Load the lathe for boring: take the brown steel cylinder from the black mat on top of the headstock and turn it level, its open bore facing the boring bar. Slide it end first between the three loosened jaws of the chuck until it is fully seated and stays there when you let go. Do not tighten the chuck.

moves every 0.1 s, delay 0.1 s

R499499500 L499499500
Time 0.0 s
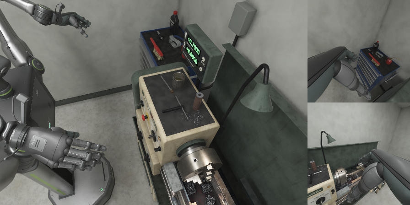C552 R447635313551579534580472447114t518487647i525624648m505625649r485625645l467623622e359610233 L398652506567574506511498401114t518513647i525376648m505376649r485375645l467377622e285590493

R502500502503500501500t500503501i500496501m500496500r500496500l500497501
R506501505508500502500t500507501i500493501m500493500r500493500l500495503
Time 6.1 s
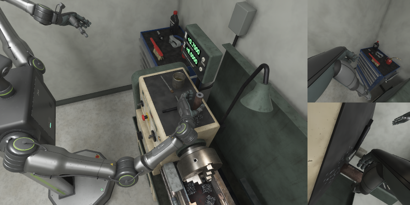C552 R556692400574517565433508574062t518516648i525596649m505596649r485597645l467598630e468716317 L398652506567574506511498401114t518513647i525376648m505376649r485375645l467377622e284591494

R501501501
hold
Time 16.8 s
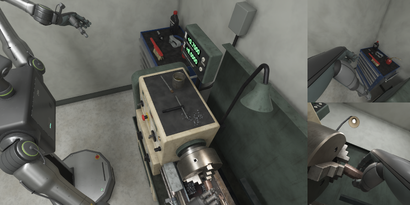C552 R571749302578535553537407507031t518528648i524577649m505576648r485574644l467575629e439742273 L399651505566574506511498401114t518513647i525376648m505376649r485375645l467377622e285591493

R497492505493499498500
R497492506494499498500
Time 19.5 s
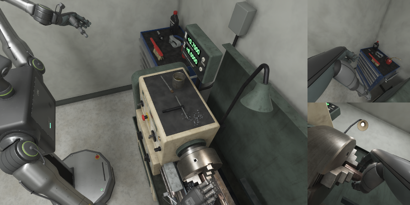C552 R569747310578538550534407516042t517522648i524583649m505582649r486581644l467581629e437745272 L398651505566574506511498401114t518513647i525376648m505376649r485375645l467377622e285591493

Rt501494500i501515499m500510500r500512500l500513500
Rt500496500i501513499l500509500
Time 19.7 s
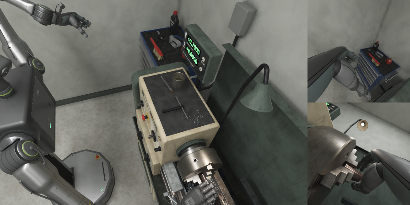C552 R569747310578538550534407516053t518520648i524592649m505589649r485589644l467591630e437745272 L398651506566574506511498401114t518513647i525376648m505376649r485375645l467377622e285591493

Rt500498500
R497498501t500501500
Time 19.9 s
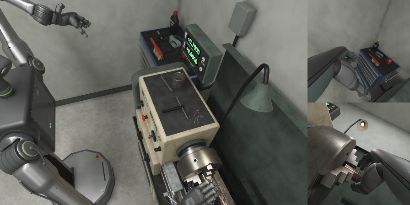C552 R569747310578538550534407516060t518518648i525599648m505592649r485593644l467595630e437745272 L398651506566574506511498401114t518513647i525376648m505376649r485375645l467377622e285591493

R493496499i501500501
R487494496i501498501
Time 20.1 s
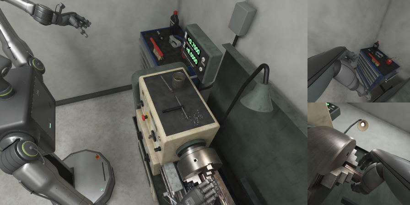C552 R568747310578538550534407516060t518519648i525600648m505592649r485593644l467595630e436745272 L398651506566574506511498401114t518513647i525376648m505376649r485375645l467377622e285591493

R478490493i500496501
R471485489i500495500
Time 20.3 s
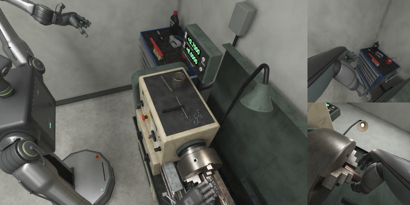C552 R567746310578538550534407517059t518519648i526599649m505592649r485593644l467595630e435745271 L398652506566574506511498401114t518513647i525376648m505376649r485375645l467377622e285591493

R463480484i500495500
R459475480i500496500
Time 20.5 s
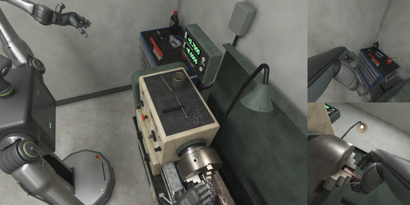C552 R562744308578538550534408517057t518519648i526596649m505592649r485593644l467595630e431746267 L398651506566574506511498401114t518513647i525376648m505376649r485375645l467377622e285591493

R459472476
R462471476
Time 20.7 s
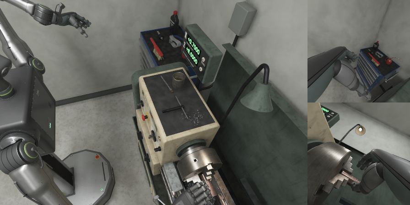C552 R553739303578538549534408517056t518519648i526593649m505592649r485593644l467595630e421745255 L398651505567574506511498401114t518513647i525376648m505376649r485375645l467377622e285591493

R468473478
R474478482
